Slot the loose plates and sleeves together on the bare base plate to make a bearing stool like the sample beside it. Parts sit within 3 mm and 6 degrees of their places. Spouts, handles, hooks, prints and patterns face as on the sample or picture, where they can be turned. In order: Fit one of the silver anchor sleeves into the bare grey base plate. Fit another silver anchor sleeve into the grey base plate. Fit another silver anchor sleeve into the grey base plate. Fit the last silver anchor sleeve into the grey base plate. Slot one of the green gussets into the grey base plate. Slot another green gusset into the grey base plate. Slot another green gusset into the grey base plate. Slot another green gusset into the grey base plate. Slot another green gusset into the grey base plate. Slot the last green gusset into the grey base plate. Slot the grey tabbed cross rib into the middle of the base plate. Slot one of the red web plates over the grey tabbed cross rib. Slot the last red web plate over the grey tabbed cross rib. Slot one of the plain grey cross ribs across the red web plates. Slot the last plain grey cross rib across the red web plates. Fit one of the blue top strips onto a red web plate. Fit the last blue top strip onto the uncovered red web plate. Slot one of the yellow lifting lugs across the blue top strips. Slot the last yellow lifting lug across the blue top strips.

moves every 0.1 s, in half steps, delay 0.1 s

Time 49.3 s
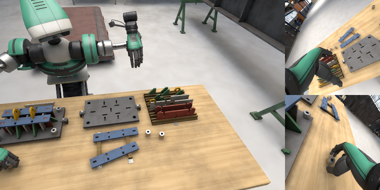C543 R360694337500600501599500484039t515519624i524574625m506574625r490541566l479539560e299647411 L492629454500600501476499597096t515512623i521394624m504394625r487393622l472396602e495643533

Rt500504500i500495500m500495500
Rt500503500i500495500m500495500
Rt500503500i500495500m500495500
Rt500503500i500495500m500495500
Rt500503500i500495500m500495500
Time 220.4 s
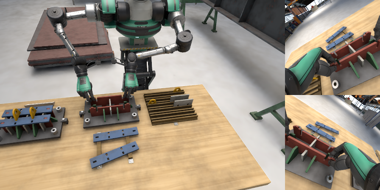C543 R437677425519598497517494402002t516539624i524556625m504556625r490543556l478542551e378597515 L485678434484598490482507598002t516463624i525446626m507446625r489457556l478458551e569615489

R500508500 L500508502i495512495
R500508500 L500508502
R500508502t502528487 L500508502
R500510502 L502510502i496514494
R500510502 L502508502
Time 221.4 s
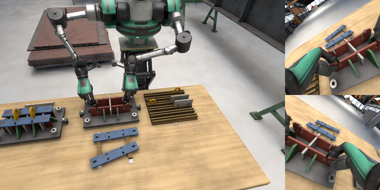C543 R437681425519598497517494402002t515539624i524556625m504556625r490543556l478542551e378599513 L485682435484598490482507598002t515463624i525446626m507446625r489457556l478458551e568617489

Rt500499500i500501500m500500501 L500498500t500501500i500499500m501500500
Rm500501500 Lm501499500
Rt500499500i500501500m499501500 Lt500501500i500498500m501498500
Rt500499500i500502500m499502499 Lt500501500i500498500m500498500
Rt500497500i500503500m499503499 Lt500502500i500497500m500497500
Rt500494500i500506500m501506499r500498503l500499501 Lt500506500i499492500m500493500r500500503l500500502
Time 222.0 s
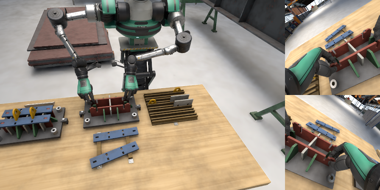C543 R437681425519598497517494402007t515536625i524558625m504558626r490543556l478542551e378599513 L485682434484598490482507598007t515466624i525443626m507444625r489457556l478458551e568617489

R502496500i500504500m502504500r500498506l500498505 L502496500t500504500i499494499m499494500r500500504l501502505
R502478500i500502500m502502500r500499505l500499504 L502480500t500502500r501504505l501504504
R500456500r500500503l500499502 L500458500r500502505l501502504
R500424500m501500500r500500502l501498503 L498426502t500499500r500500503l500500503e509464491
R498402502r500500502 L500402502r500499503l500499503e509452489
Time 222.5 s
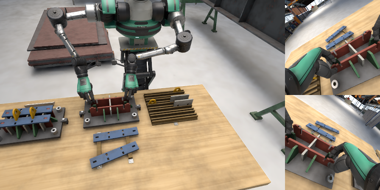C543 R437677425519598497517494402017t515531625i524563625m506563625r490541561l478540555e378598515 L485678434484598490482507598018t515470624i524437625m506437626r490460562l478461556e569615489

R500394500r500500502 L500394500i500501500r500500502e511452491
R500406500r500500502l500500501 L500408500r500501502l501500501e505458492
R502442500r500500502l500501501 L500444500
Rr500500502 L500478500l501501501
Rl500501501 Lr500500501
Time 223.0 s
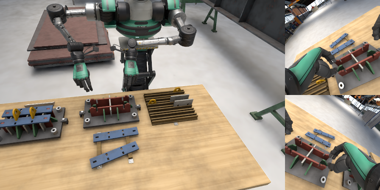C543 R437655426519598497517493402017t515531625i524563625m506563625r490541564l479538558e376594521 L485656435484598490482507598017t515469624i524438625m506437626r490460565l479460559e571605487

R500500500
hold
L500498500
hold
R500500500 L500498498
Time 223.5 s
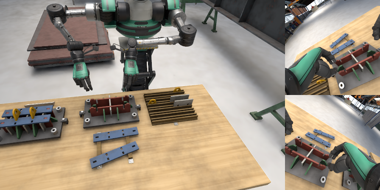C543 R437655426519598497517494402017t515531625i524563625m506563625r490541566l478539559e376594521 L485656434484598490482507598017t515469624i524438625m506437626r490460566l479461560e571605487

hold
hold
hold
B500499500
B500494500
B501484500
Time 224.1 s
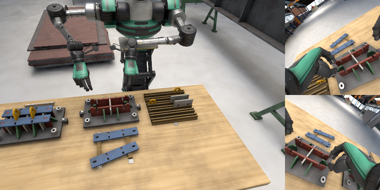C543 R436655426519598497517494402017t515531625i524563625m506563625r490541566l479539559e375594521 L484656434484598490482507598017t515469624i524438625m506437626r490460566l479461560e570605487

L496500500 B501473500
B501463500
B501455500
B502450500
B502450500
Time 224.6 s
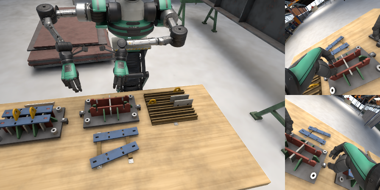C543 R418655422519598497517494402017t515531625i524563625m506563625r490541566l479539559e357594516 L466656430484598490482507598017t515469624i524438625m506437626r490460566l479461560e552605483

B502453500
B502458500
B501465500
B501476500
L504498502500500500500 B500488500
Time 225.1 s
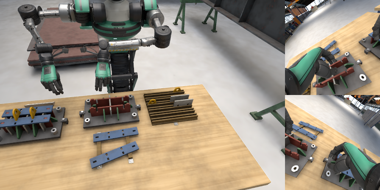C543 R398656417519598497517494402017t515531625i524563625m506563625r490541566l479539559e338594512 L446656425484598490482507598017t515469624i524438625m506437626r490460566l479461560e533605478

L508498503
hold
hold
hold
hold
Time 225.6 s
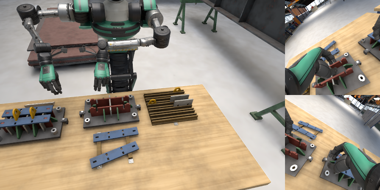C543 R399655417519598497517494402017t515531625i524563625m506563625r490541566l479539559e337594512 L447656426484598490482507598017t515469624i524438625m506437626r490460566l479461560e532605478

L494500500
hold
hold
R506494494502500506500 L522502504
R507492486503500514500 L542504507500500498500
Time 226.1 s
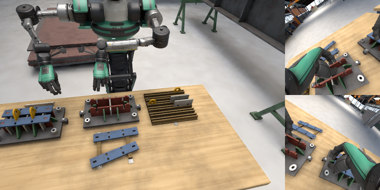C543 R398655417519598497517494402017t515531625i524563625m506563625r490541566l479539559e337594512 L446656426484598490482507598017t515469624i524438625m506437626r490460566l479461560e532605478

R510488479504498522500 L569508511
R512488477504498524500 L589512514502500496500e578496525
R511486479503498520500 L605514517502500496500e588494534
R509488483501500512500 L609514518502500494500e591494542
R505492490 L611514518e591494550
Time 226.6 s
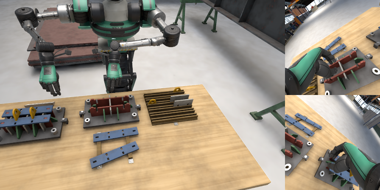C543 R400652412502600501519500402017t515531625i524563625m506563625r490541566l479539559e340595502 L469659429487599491482507598017t515469624i524438625m506437626r490460566l479461560e552605486

R500496496 L609514518502500496500e582490554
L609512518502498494500
L609514518502498494500
L611514518502500496500
L613514518502500496500e565492577
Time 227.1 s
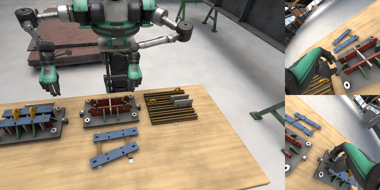C543 R400652411501600500519500402017t515531625i524563625m506563625r490541566l479539559e341595501 L494662433490599492482506598017t515469624i524438625m506437626r490460566l479461560e568603498

L611514518502500494500e561484578
L609514518502500494500
L609514518502500494500
L611514518502498496500
L611514518502498496500
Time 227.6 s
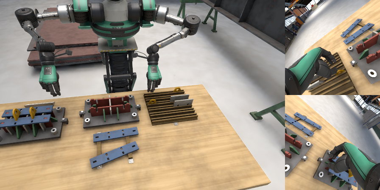C543 R400652411501600500519500402017t515531625i524563625m506563625r490541566l479539559e340595501 L524666438495600494482505598017t515469624i524438625m506437626r490460566l479461560e585601522

L611514518502498496500
L611514518502500494500
L611514518
L609514518500500496500
L607514517500498496500
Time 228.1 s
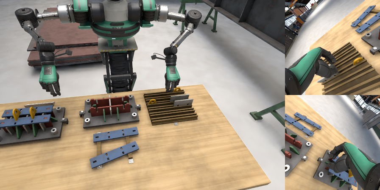C543 R400652411501600500519500402017t515531625i524563625m506563625r490541566l479539559e340595501 L550670443497600496482504598017t515469624i524438625m506437626r490460566l479461560e589599538

L597522515502500494500
L583532512
L552538508
L524534504
L504520500
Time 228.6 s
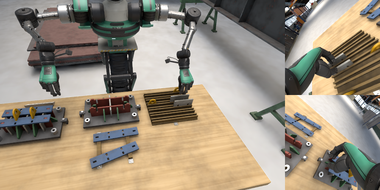C543 R400652411501600500519500402017t515531625i524563625m506563625r490541566l479539559e340595501 L569677446500600497482503598017t515469624i524438625m506437626r490460566l479461560e590598547

hold
hold
hold
hold
L498512500500498498500
L498526500e499502484
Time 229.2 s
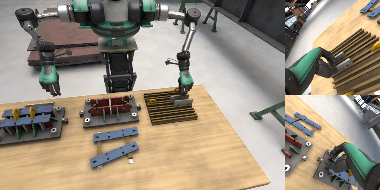C543 R400652411501600500519500402017t515531625i524563625m506563625r490541566l479539559e341595501 L570679446500600497482503598017t515469624i524438625m506437626r490460566l479461560e590599547

L498534500500498498500e499502484
L500528498
L498520500
hold
hold
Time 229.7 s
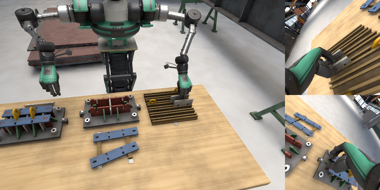C543 R400652411501600500519500402017t515531625i524563625m506563625r490541566l479539559e341595501 L569685446502600497481504598017t515469624i524438625m506437626r490460566l479461560e590600543

hold
L500500500t500495500i500505500m500505500
hold
Lt500495500i500505500m500506500
Lt500495500i500505500m500506500
L500500500i500505500m500506500
